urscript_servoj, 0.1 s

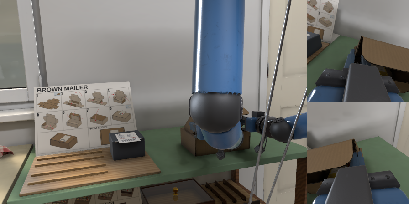R joints -41 -20 90 -104 -45 117, 450 -96 113, 100 -4 -8, -5 -100 -5, 2. L joints -38 -21 91 -106 -42 118, 452 107 113, 100 4 -9, 4 -100 5, 22. Torso joints 746. Base. Camera -428 517 376, 95 -27 -17, -28 -96 -4
servoj([-0.7186, -0.3473, 1.5662, -1.8120, -0.7878, 2.0352]) # right
rq_move(250) # right
servoj([-0.6633, -0.3648, 1.5798, -1.8503, -0.7298, 2.0658]) # left
rq_move(195) # left
set_torso([0.746])
set_base([0.000, 0.000, 0.0000])

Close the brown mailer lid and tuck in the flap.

servoj([-0.7175, -0.3489, 1.5693, -1.8051, -0.7841, 2.0336]) # right
rq_move(255) # right
servoj([-0.6944, -0.3830, 1.5951, -1.8328, -0.7592, 2.0580]) # left
set_base([0.000, 0.000, 0.0004])
